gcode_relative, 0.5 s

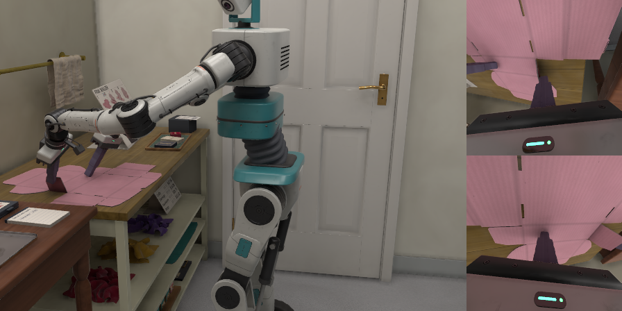R 638 48 19, 45 23 -86, 2 96 27, 0. L 647 263 60, 41 -34 -85, 3 93 -36, 0. Base. Camera -333 1634 577, 25 -93 -26, -97 -26 1

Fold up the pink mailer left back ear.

T1 G91 G1 X0.5 Y0.1 Z0.0 A0.0 B0.0 C0.0 S0.1
T2 G91 G1 X-1.6 Y-58.8 Z-10.6 A1.5 B-0.2 C0.1 S0.1
